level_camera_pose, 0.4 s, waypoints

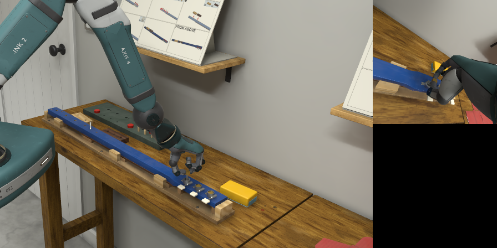R 37 603 1052, 5 100 2, 91 -5 40, 2, tips 18 34 106, 19 57 108, 6 45 63. Base. Camera 1547, 2 39 92, 100 -5 0
R509651513505600502591495540002t500500500i500500500m500500500 B500500500

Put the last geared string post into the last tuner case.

R509652513505600502591495540000t500503498i501495498
